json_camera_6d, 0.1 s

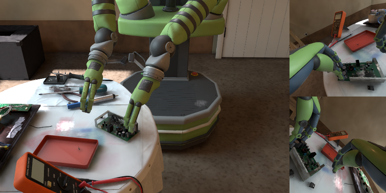R -185 38 973, -26 95 18, -8 16 -98, 0, tips 15 33 146, 23 43 143, 6 44 144. L -38 84 943, -22 84 49, 26 -43 86, 24, tips 15 -20 147, 24 -56 146, 6 -61 143. Camera 604, -2 -85 -52
{"right": {"position": [-0.185, 0.038, 0.973], "rotation": [0.961, 0.274, -0.028, -0.075, 0.163, -0.984], "gripper": 0.000, "thumb": [0.015, 0.033, 0.146], "index": [0.023, 0.043, 0.143], "middle": [0.006, 0.044, 0.144]}, "left": {"position": [-0.038, 0.084, 0.943], "rotation": [-0.938, -0.322, 0.126, 0.264, -0.434, 0.861], "gripper": 0.024, "thumb": [0.015, -0.020, 0.147], "index": [0.024, -0.056, 0.146], "middle": [0.006, -0.061, 0.143]}}

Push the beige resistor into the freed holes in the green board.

{"right": {"position": [-0.179, 0.037, 0.971], "rotation": [0.977, 0.205, -0.050, -0.110, 0.294, -0.949], "gripper": 0.000, "thumb": [0.015, 0.040, 0.146], "index": [0.022, 0.040, 0.142], "middle": [0.006, 0.041, 0.142]}, "left": {"position": [-0.037, 0.086, 0.945], "rotation": [-0.939, -0.321, 0.125, 0.264, -0.434, 0.862], "gripper": 0.008, "thumb": [0.021, -0.058, 0.144], "index": [0.017, -0.024, 0.129], "middle": [0.006, -0.048, 0.137]}}
